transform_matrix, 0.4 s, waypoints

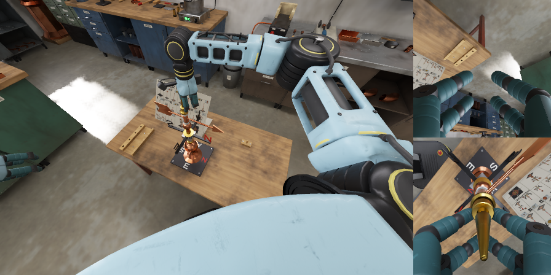R 525 -95 457, 0 -1 -100, 100 1 0, 17, tips 19 -16 131, 19 18 131, -19 6 127, -19 -5 127. L 434 422 470, 50 0 -87, -1 100 0, 21, tips 19 19 131, 19 -19 131, -19 -19 131, -19 19 131. Base. Camera 119 -23 854, 51 -18 -84, -34 -94 0
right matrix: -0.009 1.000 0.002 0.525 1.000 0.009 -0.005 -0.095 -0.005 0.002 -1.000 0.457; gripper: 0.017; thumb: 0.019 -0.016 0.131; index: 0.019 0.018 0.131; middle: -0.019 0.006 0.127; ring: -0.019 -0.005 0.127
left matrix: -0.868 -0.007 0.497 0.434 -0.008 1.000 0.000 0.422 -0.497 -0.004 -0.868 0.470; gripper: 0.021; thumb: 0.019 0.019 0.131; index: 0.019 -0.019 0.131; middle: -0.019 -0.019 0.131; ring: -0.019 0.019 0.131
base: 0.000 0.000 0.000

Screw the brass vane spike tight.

right matrix: 0.839 0.545 0.002 0.508 0.545 -0.839 -0.004 -0.082 0.000 0.005 -1.000 0.456; gripper: 0.003; thumb: 0.019 -0.002 0.125; index: 0.020 -0.005 0.121; middle: -0.019 -0.005 0.122; ring: -0.019 0.005 0.122
left matrix: -0.868 -0.007 0.496 0.434 -0.008 1.000 0.000 0.422 -0.496 -0.004 -0.868 0.469; middle: -0.019 -0.020 0.131
